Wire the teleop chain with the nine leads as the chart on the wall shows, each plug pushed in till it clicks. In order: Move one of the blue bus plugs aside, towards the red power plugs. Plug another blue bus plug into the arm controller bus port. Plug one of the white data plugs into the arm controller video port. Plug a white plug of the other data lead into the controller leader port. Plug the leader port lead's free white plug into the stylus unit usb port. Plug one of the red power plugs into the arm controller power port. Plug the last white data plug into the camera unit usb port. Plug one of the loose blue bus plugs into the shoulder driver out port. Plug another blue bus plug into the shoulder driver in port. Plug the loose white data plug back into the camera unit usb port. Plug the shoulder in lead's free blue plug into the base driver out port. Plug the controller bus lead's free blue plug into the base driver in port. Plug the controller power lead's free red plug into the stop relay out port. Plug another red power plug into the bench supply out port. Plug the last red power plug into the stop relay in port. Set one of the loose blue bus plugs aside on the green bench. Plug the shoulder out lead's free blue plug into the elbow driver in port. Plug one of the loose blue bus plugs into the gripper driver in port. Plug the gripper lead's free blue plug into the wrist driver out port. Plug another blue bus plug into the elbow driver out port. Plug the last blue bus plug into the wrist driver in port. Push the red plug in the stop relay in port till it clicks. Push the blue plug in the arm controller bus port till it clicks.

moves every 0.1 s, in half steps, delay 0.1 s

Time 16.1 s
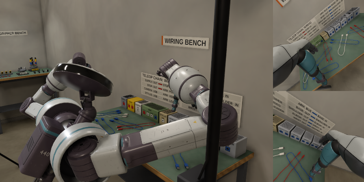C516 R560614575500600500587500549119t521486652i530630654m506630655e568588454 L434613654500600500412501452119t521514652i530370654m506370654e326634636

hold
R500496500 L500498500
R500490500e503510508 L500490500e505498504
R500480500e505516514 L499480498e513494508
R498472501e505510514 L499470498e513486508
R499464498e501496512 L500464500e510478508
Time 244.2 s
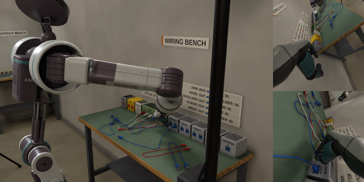C516 R544672657550577539441497581002t521541653i524573655m509555580e533567521 L397634813524592531420500561015t525466633i526417635m508446593e316548723

R507498503i501492498
R505500504
R503500505
R504502507
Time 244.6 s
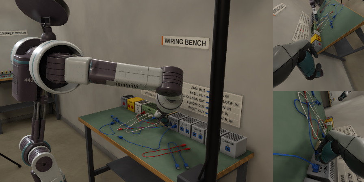C516 R546672658550577539441497581002t521541653i524573655m509555580e533566522 L397634813524592531421500561015t525466633i526417635m508446593e316548723

hold
R503500501i501491497
Rt500509498i501490497
Rt501511497i502488496m500500499
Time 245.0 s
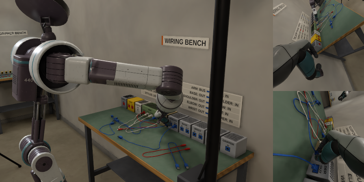C516 R546672658550577539441498581002t521541653i524573655m509555580e533566523 L397634813524592531421500561015t525466633i526417635m508446593e316548723

Rt501513497i502487496
Rt501514496i502486495
Rt501515496i502484495
hold
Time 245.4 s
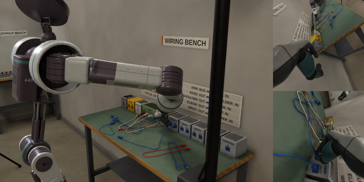C516 R546672658550578539441498581002t521542653i524572655m509555579e533566523 L397634813524592531421500561015t525466633i526417635m508446593e316548723

hold
hold
Rt501517495i503483494
R507500503t502521493i504479492
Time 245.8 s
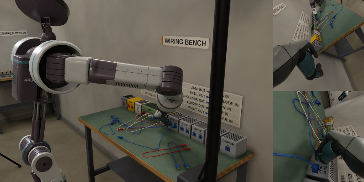C516 R546672658550578539441497581002t521541653i524572655m509555579e533566523 L397634813524592531421500561015t525466633i526417635m508446593e316548723

R508500504t502522493
R509502506i503478491
R512502507
R513502508
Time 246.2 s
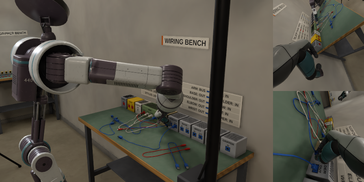C516 R546672658550578539441497581001t521541653i524571655m509555579e533565524 L397634813524592531421500561015t525466633i526417635m508446593e316548723

R516502509
R517504510
R521502513
R522502514
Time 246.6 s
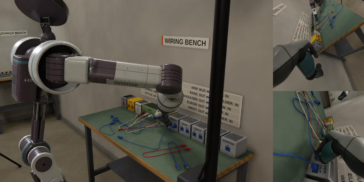C516 R546672659550578539441497581002t522540654i524570655m509555579e533564525 L397634812524592531421500561015t525466633i526417635m508446593e316548723

R522504514
R523506516
R526508516
R527506518
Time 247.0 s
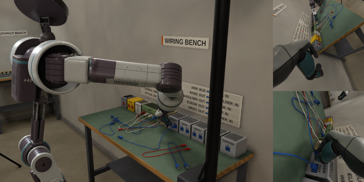C516 R548671660550578539441497581002t522539654i525569654m509555579e533563526 L396633812524592531421500561015t525466633i526417635m508446593e316548723

R519510511
hold
hold
hold
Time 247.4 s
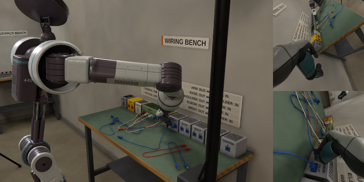C516 R549672661550578539441497581003t523539654i525569654m509555579e534563528 L396634812524592531420500561015t525466633i526417635m508446593e316548723

hold
hold
hold
R518504512500502500500
R521504513500504500500
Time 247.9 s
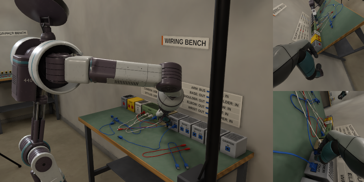C516 R549672661550578539441497581003t523539654i525569654m509555579e534563528 L396634812524592531421500561015t525466633i526417635m508446593e316548723

R522506514
R522506514
R525506515501500497500
R525506515
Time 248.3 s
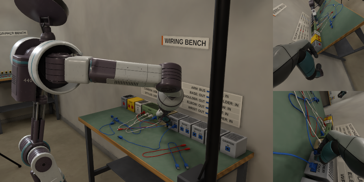C516 R549672661550578537443497582003t524539654i525569654m509555579e533563528 L396633812524592531421500561015t525466633i526417635m508446593e316548723

hold
hold
R519506511t499514496i502490497
R516506509t500501500i500499500
R512506507t500499500i500501500
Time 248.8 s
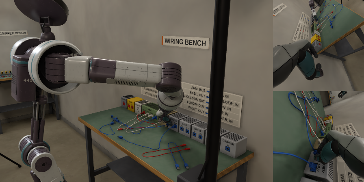C516 R549672661550578537443498582003t525538654i525569654m509555579e533563529 L396633812524592531421500561015t525466633i526417635m508446593e316548723

R509506503
R508506502t499500499i499502500
Ri499503500
Rt499497499i499506500
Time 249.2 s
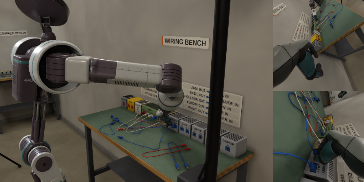C516 R549672662551578538443498582006t526536654i525569654m509555579e533564528 L397634813524592531420500561015t525466633i526417635m508446593e316548723

Rt497496499i498512501m500499506
Rt496497500i498514502m500499505
Rt495498500i497515503m500499510
R505500504t495499500i497514503
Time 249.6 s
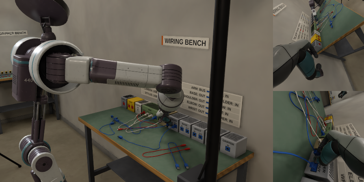C516 R549673661551578538443498582010t524533653i524574653m509554583e533565527 L397634813524592531421500561015t525466633i526417635m508446593e316548723

Rt496501500i498510502m500500508
Rt498505499i499502500m500501504
Rt500509498i501495499m500501499
Rt500512497i501492498m500500496
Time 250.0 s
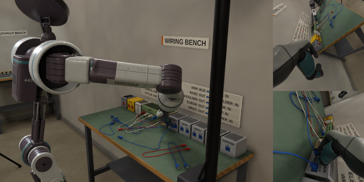C516 R549673661551578537443498582012t522534653i523580654m509554592e533565527 L397634813524592531421500561015t525466633i526417635m508446593e316548723

R506500501
R499500496m500500496
R494502494t498504499i500499500m500500496
R492502491t499502500i500500501m500500496
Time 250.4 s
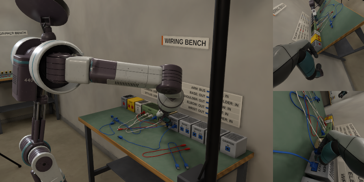C516 R549673661551578537443498582003t523541652i524574653m509554588e533565527 L397634813524592531421500561015t525466633i526417635m508446593e316548723

R492502491t500499501i500501501m500500496
R493500493i499501501
Rt500500501m500500499
Ri500499500m500500502
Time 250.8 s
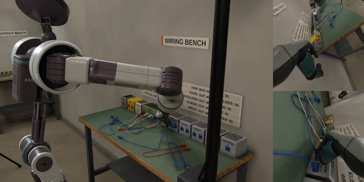C516 R548673659551577538443498582004t522540652i524576654m509555583e533567524 L397634813524592531421500561015t525466633i526417635m508446593e316548723

Rt499495500i499504500m500500506
Rt499495500i499505500
hold
Ri500501500m500500503
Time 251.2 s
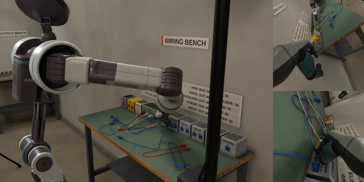C516 R548673659551577538443498582009t522537653i523580655m509554587e533567524 L397634813524592531421500561015t525466633i526417635m508446593e316548723

hold
Rm499500504
Rt500504500i500497500
Ri500496500
Ri500496500m500500501
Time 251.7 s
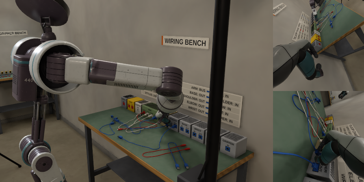C516 R548673659551577538443498582009t521538653i523580655m508554592e533567524 L397634813524592531421500561015t525466633i526417635m508446593e316548723

Rt500503500i501495500
Rt500503500i501495500
Rt500503500i500501500
Rt500501500i500501500
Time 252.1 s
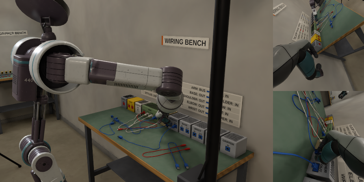C516 R548673659551577538443498582003t522541653i524575655m508554593e533567524 L397634813524592531421500561015t525466633i526417635m508446593e316548723

Rt500507498i501490497m500500499
Rt502518494i504478493m500500496
Rt503529488i505469487
Rt503530488i505470487m500500496
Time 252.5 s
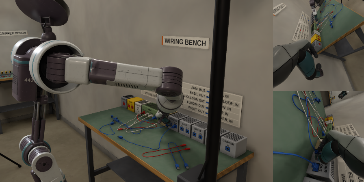C516 R548673659551577538443498582001t522543653i525573655m508554590e533567524 L397634813524592531421500561015t525466633i526417635m508446593e316548723

Rt503530488m500500496
Rm500500496
Rt504530488m500500496
Rm500500496
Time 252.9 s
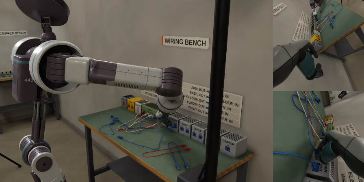C516 R548673659551577538443498582000t521543653i526573655m508554585e533567524 L397634813524592531421500561015t525466633i526417635m508446593e316548723

hold
Rm501500496
hold
hold
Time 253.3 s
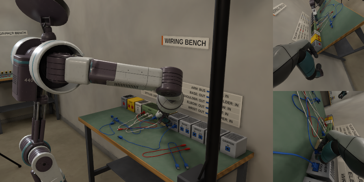C516 R548673659551577538443498582000t522543653i526573655m509554581e533567524 L397634813524592531421500561015t525466633i526417635m508446593e316548723

Rm500501498
R501500502
R505500504
R506500506
R509500506
R511502509
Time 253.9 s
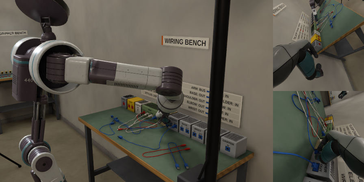C516 R548673659551578538443498582000t522543653i526573655m509555578e533567525 L397634813524592531421500561015t525466633i526417635m508446593e316548723

R514502510
R514502510
R515502512t504530487
R518504512
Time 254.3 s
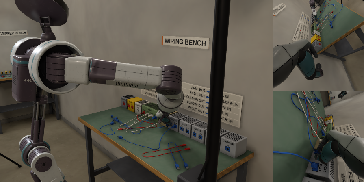C516 R549673660550578538443498582000t523543653i526573654m509555578e533566526 L397634812524592531421500561015t525466633i526417635m508446593e316548723

R518504512
Rt501529488i503470486
R517504510
hold
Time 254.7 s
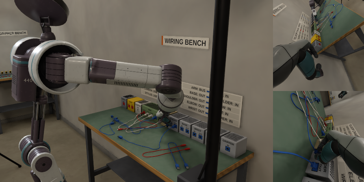C516 R549673660550578538443498582000t524543652i527573654m509555578e533565527 L396634812524592531421500561015t525466633i526417635m508446593e316548723

hold
R517504510t501532486i503467484
R517502510502498499500t501533486
R519502511t502533486
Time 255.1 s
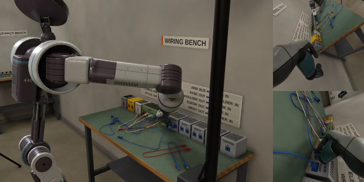C516 R549673660550578538443498582000t524543652i526572654m509555578e533565527 L397634812524592531421500561015t525466633i526417635m508446593e316548723

R517502510499498498500i505466484
R516500509
R517500510
R517500510502500499500
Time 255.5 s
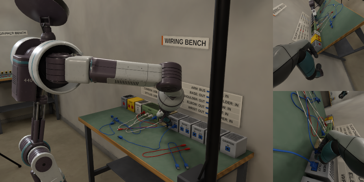C516 R550673661550578538442498581000t524543652i524572654m509555578e533563529 L396634813524592531420500561015t525466633i526417635m508446593e316548723

R519500511
hold
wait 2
R512500507
R507500503
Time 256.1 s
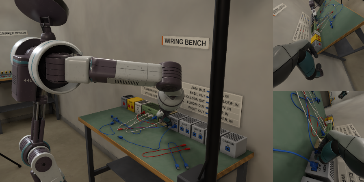C516 R550673661550578538441498581000t524543652i524572654m509555578e534562529 L397633812524592531421500561015t525466633i526417635m508446593e316548723

R502500499
R498500497
hold
hold
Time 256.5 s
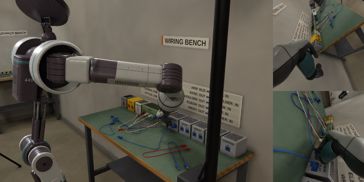C516 R549673660550578538442498581000t522543652i524572654m509555578e533564527 L397634813524592531421500561015t525466633i526417635m508446593e316548723

hold
hold
Rt504526490i505474489
R499498498t501509497i501491497
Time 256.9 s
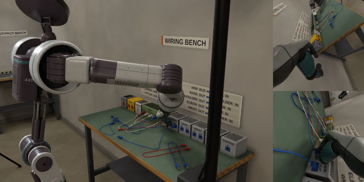C516 R549673660550577538442498581000t521543652i524573654m509555578e533564527 L397634813524592531420500561015t525466633i526417635m508446593e316548723

Rt500499500i499500500
Ri499500500
Rt500499500i500501500
hold
Rt501498499i500502499
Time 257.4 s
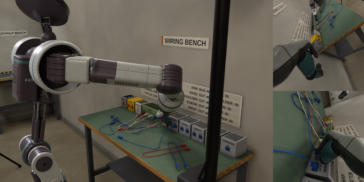C516 R549673660550577538442498581004t521541653i524575655m509555578e533565526 L397634813524592531421500561015t525466633i526417635m508446593e316548723

Rt501493500i499506499m500499503
Ri499508500m500499505
Rt500495501i499505500m500499510
R499496498m499500510
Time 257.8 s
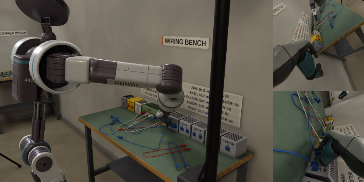C516 R549673660550577538442498581013t522535652i523582654m509554582e533565526 L397634813524592531421500561015t525466633i526417635m508446593e316548723

R487486492
R474472484498500501500
R459460482m500500503
R447456490500500500500
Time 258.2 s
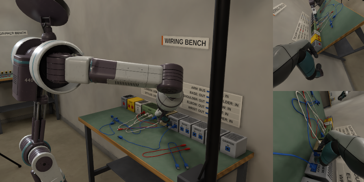C516 R546669658550578538442498581014t522533653i523583654m508554591e534563523 L397634813524592531421500561015t525466633i526417635m508446593e316548723

R434466523502500499500
R429472560502500496500
R424478595504500495500
R421480612504500492500
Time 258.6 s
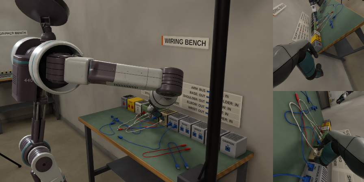C516 R533662664551576539442498581014t522533653i523583654m508554593e533566521 L397634812524592531420500561015t525466633i526417635m508446593e316548723

R415486618504500492500
R414488616506500494500e479552601
R414494616506500494500
R415498618506500491500
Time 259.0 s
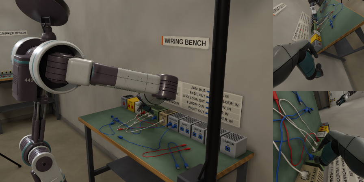C516 R516659688554573541442498581014t522533653i523583654m508554593e530577539 L397634813524592531420500561015t525466633i526417635m508446593e316548723

R414506616506500491500
R418508611507500493500e454550606
R428508600506500494500e454538596
R440508582504500495500e456530581
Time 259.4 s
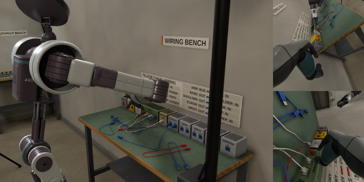C516 R499660710558569543442498581014t522533653i523583654m508554593e522587561 L397634813524592531420500561015t525466633i526417635m508446593e316548723

R456506559504500495500
R473502538
R487504516
R497502507
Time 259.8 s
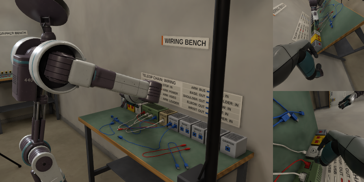C516 R490661721560567544442499582014t522533653i523583654m508554593e514592574 L397634813524592531421500561015t525466633i526417635m508446593e316547723

hold
hold
R499514506t500501500
R500528510500498500500t500505500i500497500
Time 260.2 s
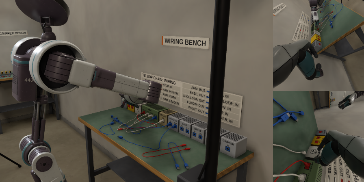C516 R490661722560567544442498581014t522533653i523583654m508554593e514592575 L397634813524592531421500561015t525466633i526417635m508446593e316548723

R500538514500496500500t500508500i501493501
R501538516t500504500i501491501
R500538514500498500500t500504500i501496500
R504536509500498500500t500503500i501496500
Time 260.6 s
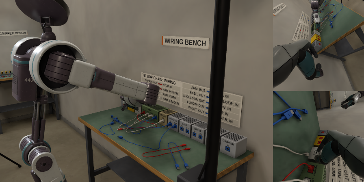C516 R490668725559567545441498580004t522540653i524575655m508554593e511596577 L397634813524592531420500561015t525466633i526417635m508446593e316548723

R508530504t500504500i500498500
R508528502500498500500t500501499i500495499m500500499
R509524499t499500500i500499500m500501500
R512520499t499500500
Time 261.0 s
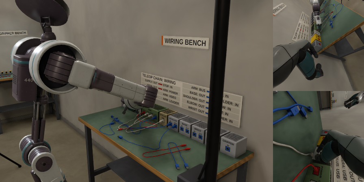C516 R491675726558567546440499580000t522543653i524571655m508554593e508599578 L397634813524592531420500561015t525466633i526417635m508446593e316548723

R507514500m500500501
hold
Rt500501500
hold
hold
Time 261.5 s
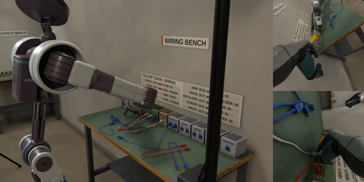C516 R493677726558567546439498580000t521543653i524573655m508554593e508601578 L397634813524592531421500561015t525466633i526417635m508446593e316548723

R499506498
R501512497
R501516497
R502514499
R502510499502500499500
